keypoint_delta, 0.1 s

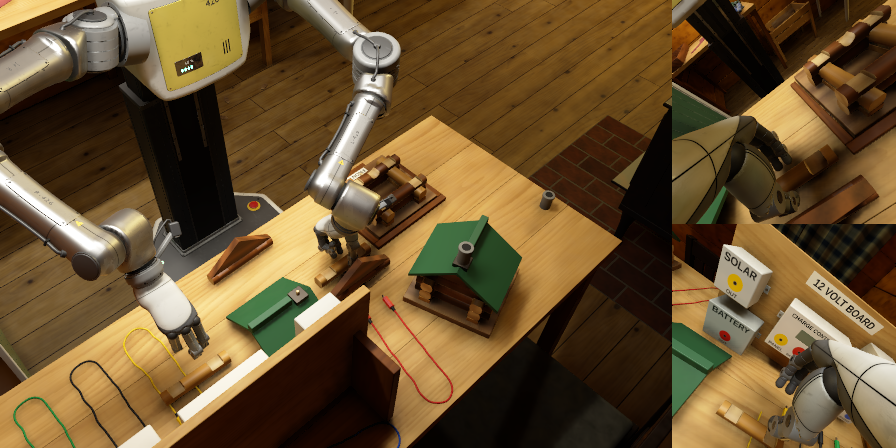R -269 1037 596, 0 100 0, 64 0 -77, 37, tips 14 24 134, 26 77 136, 7 77 135, -11 43 71. L 19 1148 866, 17 97 -19, 64 -26 -72, 36, tips 14 -25 134, 25 -76 136, 7 -76 135, -11 -44 71. Base. Camera 1194, 0 77 64, 100 0 0

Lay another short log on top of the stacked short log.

R500500500500500500500500500t500499500i500500500m500500500r500500499 L500511500500500500500500500t500501501i500500500m500500500r500500500 B500500500
